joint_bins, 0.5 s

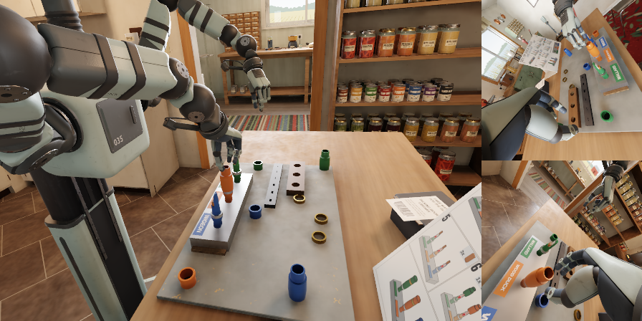R joints 129 33 62 122 32 -12 -64, 399 -9 160, -2 0 -100, 30 95 -1, 32, tips 12 17 104, 20 61 105, 5 62 105, -9 36 50. L joints 169 22 -21 115 -26 -37 -65, 433 278 219, 0 1 -100, -57 82 1, 15, tips 13 -20 105, 12 -59 106, 5 -36 62, -8 -34 56. Torso joints 728. Base. Camera 582 -566 460, -23 86 -45, 97 22 -8

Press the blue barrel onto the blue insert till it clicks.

132 152 97 68 127 57 46 104 128 128 128 128 128 128 129 128 128 128 127 131 128 128 128 128 128 128 128 48 128 128 128 128 128 128 128 128 128 128 128 128 128 128 128 128
